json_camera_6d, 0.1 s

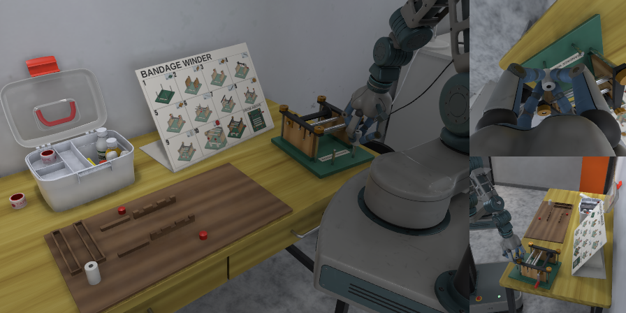R 351 -62 1123, -12 73 67, -66 -56 50, 18, tips 0 -19 156, 19 0 156, 0 18 157, -18 0 156. Base. Camera 624, 0 -85 -52
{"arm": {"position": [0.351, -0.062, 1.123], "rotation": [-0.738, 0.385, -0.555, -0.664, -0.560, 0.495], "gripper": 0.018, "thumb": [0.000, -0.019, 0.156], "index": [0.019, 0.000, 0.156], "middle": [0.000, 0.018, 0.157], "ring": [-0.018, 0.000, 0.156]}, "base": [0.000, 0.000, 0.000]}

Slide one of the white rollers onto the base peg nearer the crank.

{"arm": {"position": [0.351, -0.055, 1.127], "rotation": [-0.738, 0.385, -0.555, -0.664, -0.560, 0.495], "gripper": 0.004, "thumb": [0.000, -0.012, 0.153], "index": [0.009, -0.003, 0.151], "middle": [0.000, 0.007, 0.151], "ring": [-0.009, -0.003, 0.152]}, "base": [0.000, 0.000, 0.000]}
